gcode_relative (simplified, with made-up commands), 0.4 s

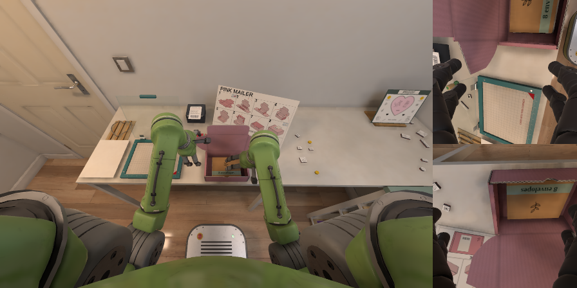R 386 -131 150, 26 0 -97, 0 100 0, 126, tips 19 -85 140, 18 85 140, -18 85 140, -18 -85 140. L 432 92 210, 37 -13 -92, -93 -2 -37, 110, tips 18 63 147, 18 -63 147, -18 -62 147, -18 63 147. Base. Head 0 56. Camera 101 1 729, 57 0 -82, 0 -100 0

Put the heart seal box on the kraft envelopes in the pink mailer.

T1 G91 G1 X1.5 Y-0.3 Z-0.6
T2 G91 G1 X87.9 Y9.7 Z32.0 A3.2 B10.1 C0.2 S95.9
T2 M100 (thumb) 0.0 -4.2 -0.1
T2 M100 (index) 0.0 6.8 0.6
T2 M100 (middle) 0.0 6.9 0.6
T2 M100 (ring) 0.0 -6.9 0.6
